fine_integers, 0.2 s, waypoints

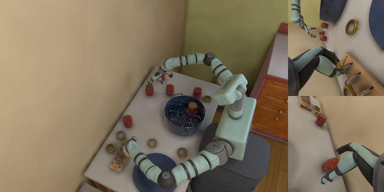R 642 -224 979, -1 1 -100, 77 64 -1, 81, tips 13 -11 103, 18 89 104, 3 89 105. L 597 279 923, 48 0 -88, -1 100 0, 22, tips 13 -22 104, 17 -56 106, 3 -57 105. Base. Camera 105 937 2345, 32 -57 -76, -90 -44 -4
64168,-22372,97904,-13320,-28278,6,8060,1283,-1084,10308,1770,8943,10411,341,8936,10543,59671,27934,92276,-158,26422,0,2162,1270,-2225,10448,1743,-5622,10559,328,-5672,10528,0,0,0

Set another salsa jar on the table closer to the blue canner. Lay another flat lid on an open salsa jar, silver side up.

69722,-23041,95327,-18308,-25556,38,8060,1292,-1105,10354,1766,8939,10420,345,8956,10540,59636,27947,92296,-155,26422,-15,2109,1297,-2268,10466,1744,-5571,10510,331,-5693,10536,37,-51,0
